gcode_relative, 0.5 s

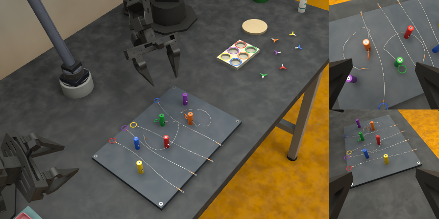R 306 -329 193, 30 76 -58, 91 -40 -6, 66. L 315 34 134, 51 -32 -80, -53 -85 0, 66. Camera 759 -598 819, -40 56 -72, 85 52 -7

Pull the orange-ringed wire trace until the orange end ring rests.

T2 G91 G1 X-5.8 Y-0.7 Z0.4 A-1.0 B-1.6 C-3.8 S66.0
